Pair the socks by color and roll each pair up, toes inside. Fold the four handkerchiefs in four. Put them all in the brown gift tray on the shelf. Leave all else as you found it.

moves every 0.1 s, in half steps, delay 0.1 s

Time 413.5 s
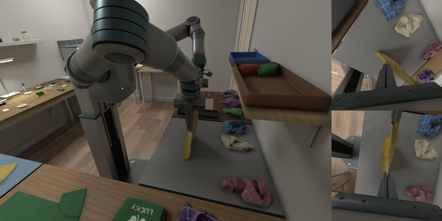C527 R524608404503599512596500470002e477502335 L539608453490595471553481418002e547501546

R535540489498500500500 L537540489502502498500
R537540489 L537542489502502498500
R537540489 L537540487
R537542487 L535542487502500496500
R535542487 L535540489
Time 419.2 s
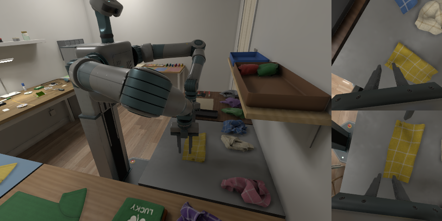C527 R518642406502600508599499489040e485530336 L533641463497599490542492410040e554532541

R506494496496458498500 L532476526498530496500
R506492496496458498500 L532476528498532496500
R506492496496456498500e504498504 L532476526500532496500
R506492496496456498500e504500504 L532476526500532496500
R506494494496458498500 L532476526500530496500
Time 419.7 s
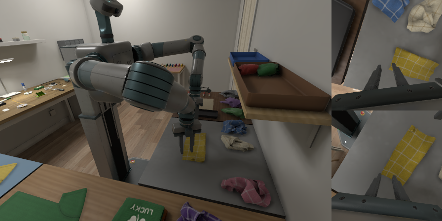C527 R519641405501600505597498522040e486529337 L541636468497599490519491402040e552525548

R506494494496458498500 L532476526500530496500
R506494496496458498500 L532476528500530496500
R506496496498458498500 L534478528500534498500
R508498495498458498500 L538480527502536498500
R510500495498458500500e504510504 L542486525502538496500
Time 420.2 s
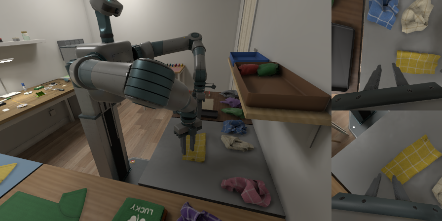C527 R521640403501600503585497552040e487527338 L549631474497599490494490401040e550522555

R510504497498456500500e502520500 L544488525504540496503
R510506497498458500500e502522500 L548490527506542496500
R510506495498458500500 L550488526506542496500
R510504495498458498500 L548490527504542496500e498492502
R508504497498458498500 L548490529504542496500e498494502
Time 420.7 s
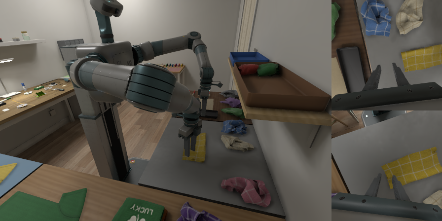C527 R524642402500600502563499577040e488530338 L560629480497600495463494407043e549520557

R510506497498458498500 L548490529506542496500
R510506497498458500500 L548490527506542496500
R512506497498458500500 L548488525506542496500
R510504497498458500500 L546490525504542496500
R508504497498466500500 L538490521504534496500
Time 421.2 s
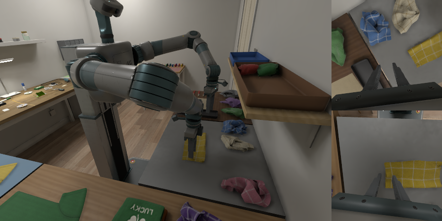C527 R526643402500600501538499592040e489530340 L570627485499600499438498422043e549519558

R504502498498476500500 L527494516502524498500
L513496509502514498500
R498498500500494498500
R498498500
hold
